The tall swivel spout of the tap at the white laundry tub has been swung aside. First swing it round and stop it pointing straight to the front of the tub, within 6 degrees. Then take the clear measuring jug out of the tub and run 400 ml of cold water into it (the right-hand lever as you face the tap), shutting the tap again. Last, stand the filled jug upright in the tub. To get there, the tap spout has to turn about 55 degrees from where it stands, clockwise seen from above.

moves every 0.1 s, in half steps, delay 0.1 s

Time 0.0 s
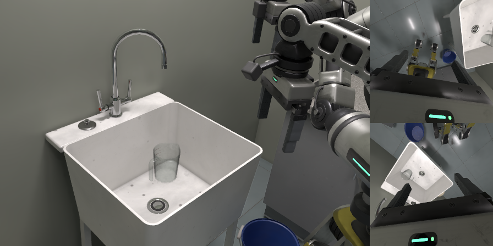C532 R558578473500600500522500402110e613557505 L551593395500600500478500598110e600552344

hold
R500500502
R497500507498506502500
R495498515497514505500
R493498526498524509500
R490498536496534511500
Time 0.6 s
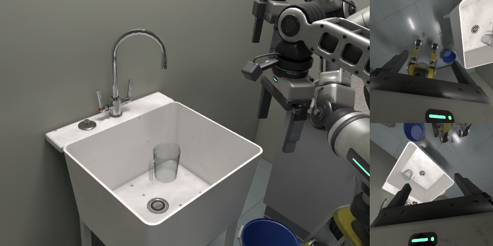C532 R558578475498600499517499401110e614558505 L551593395500600500478500598110e600552344

R486498547492542514500
R485500560489550516500e520526529
R482502570487560517500e522532533
R482506581485566517500e524536532
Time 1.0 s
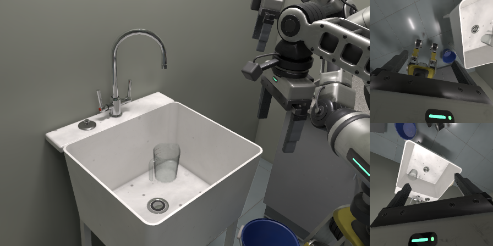C532 R555577485488599496487494401110e618562510 L551593395500600500478500598110e600552344

R482510589481572518500e525542534
R481516595477578518500e525548536
R482524601475582517500e523552536
R481532605470586516500e519556535
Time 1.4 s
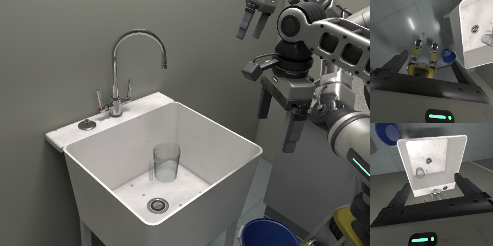C532 R551579503471595492440476424110e623571517 L551593395500600500478500598110e600552344

R479540608468588514500e512560534
R477548608466588512500e508562533
R474556602463586511500e502566532
R469564597461586509500e497566529
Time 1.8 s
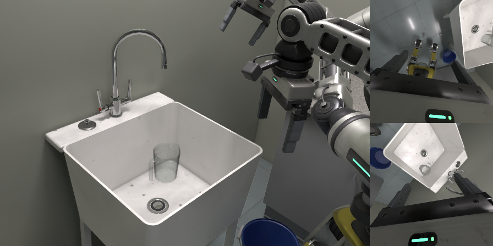C532 R547588526456590493412456482110e626584525 L551593395500600500478500598110e600552344

R464570590461584509500e489566526
R460572581463582507500e482566524
R456572569465578507500e473564521
R450568558465574508500e472554515
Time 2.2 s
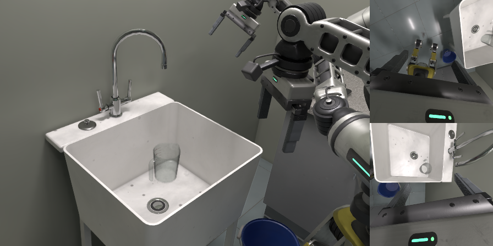C532 R539603546447585497425455549110e624598531 L551593395500600500478500598110e600552344

R444564549467572508500e466550512
R442558541471568507500e463546509
R441550531473562509500e461538507
R441540523476556511500e458534506
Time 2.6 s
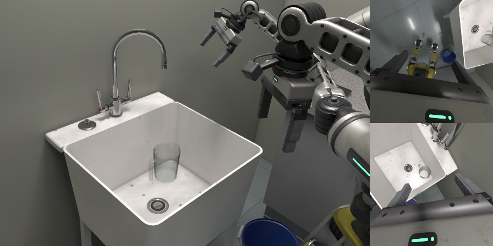C532 R527617557443582506465470589110e616609534 L551593395500600500478500598110e600552344

R440530517480552512500e460526503
R441522513482548513500e462518501
R445514508484542513500e464512501
R450506505488538512500e465508500
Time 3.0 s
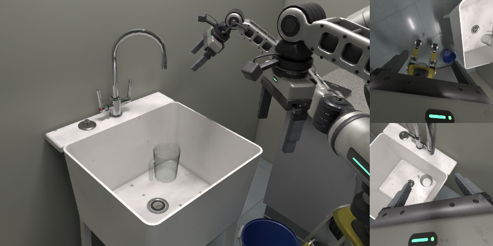C532 R514624561440579515505484599110e608615534 L551593395500600500478500598110e600552343

R454500504490534514500e469506500
R460496503492528514500e473504499
R466492502492524514500e477500498
R474492501494520511500e481500497 Le500498500
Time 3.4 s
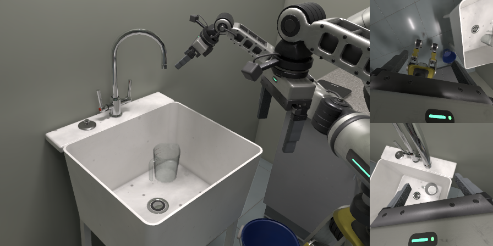C532 R504624562438574525530494595110e601617534 L551593395500600500478500598110e600552344

R480492500498514509500
R484494501499510506500
R490498500499506504500
hold
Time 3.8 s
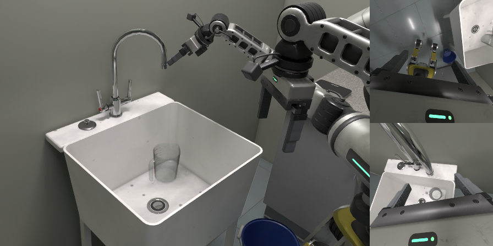C532 R499623562436571530542499591110e597616533 L551593395500600500478500598110e600552344

hold
hold
R477516510500500500460
R455534522500500500460
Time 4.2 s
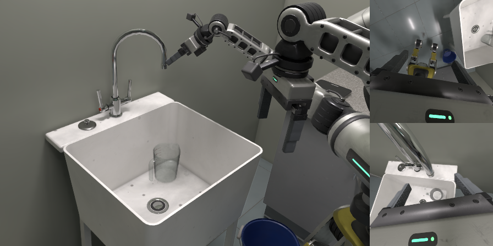C532 R498623562436570530543500590108e597616533 L551593395500600500478500598110e600552344

R446544526500500498462
R449540524
R457532518
R468524516
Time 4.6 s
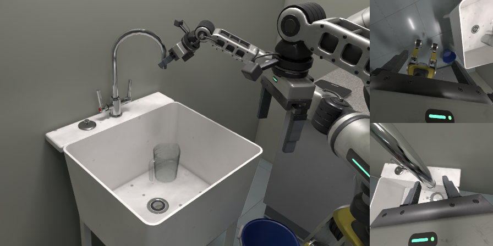C532 R487631567436571530543500590055e589615531 L551593395500600500478500598110e600552344

R483514509
hold
R500500500
hold
R500500500500500500464
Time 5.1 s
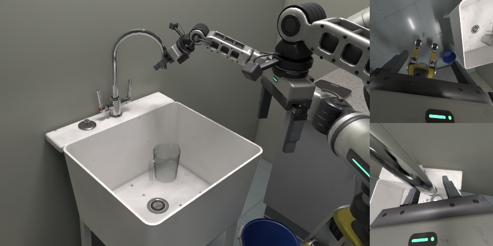C532 R484634569436571530543500590055e585615529 L551593395500600500478500598110e600552344

hold
hold
hold
hold
R502500502500500500494
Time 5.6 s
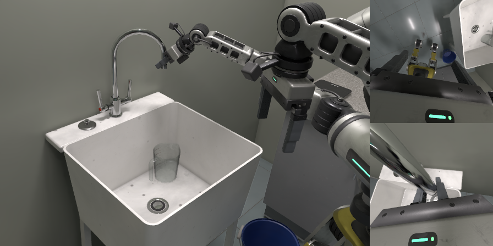C532 R484634569436571530542500591023e585615529 L551593395500600500478500598110e600552344

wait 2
R503498481500506500500
R505498460500512500500
R503498438500516500500
R500498425500518500500
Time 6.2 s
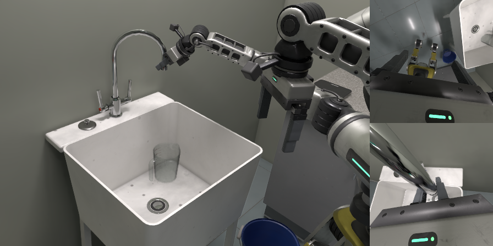C532 R485634564438571534549500587023e586615530 L551593395500600500478500598110e600552344

R493498418500518500500
R485498419500518500500
R477498419500518500500
R471498420500520500500
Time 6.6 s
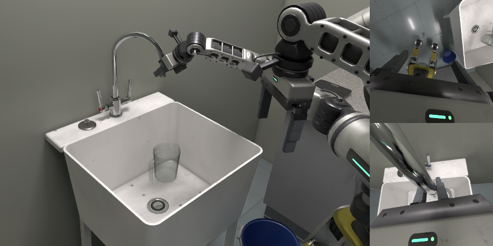C532 R484634548444571544562500579023e585615529 L551593395500600500478500598110e600552344

R464498427500520500500
R462498436500516500500
R464498448500514500500
R467498455500512500500
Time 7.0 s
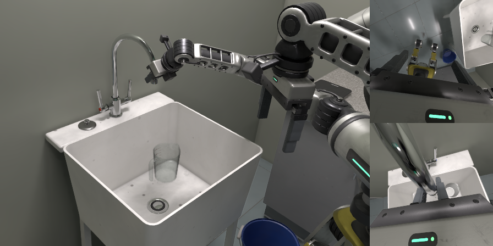C532 R477634534451571551573500569023e573614524 L551593395500600500478500598110e600552344

R473498464500508500500
R479498475500506500500
R489498486
hold
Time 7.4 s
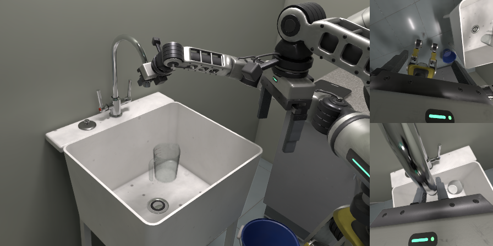C532 R473634528455571555578500563023e565613518 L551593395500600500478500598110e600552344

hold
R505512493498498498537
R512526486
R523548480495500495500e514506512
R529562480493502495500e519506515
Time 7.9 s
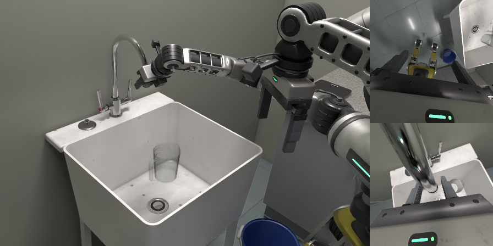C532 R473636526456572554577500563060e565614518 L551593395500600500478500598110e600552344

R537574491489512496500
R543582504487524496500
R544576516485532497500
R541566525487534498500
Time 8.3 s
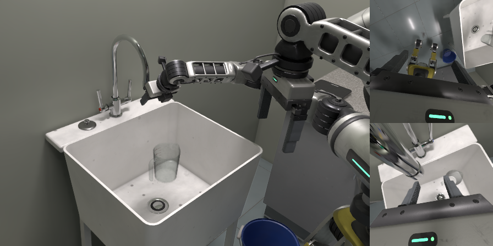C532 R481651524463577552583502556060e569616521 L551593395500600500478500598110e600552344

R538556532488534500500
R535554534490534500500
R532550533490534500500
R532550533490534500500
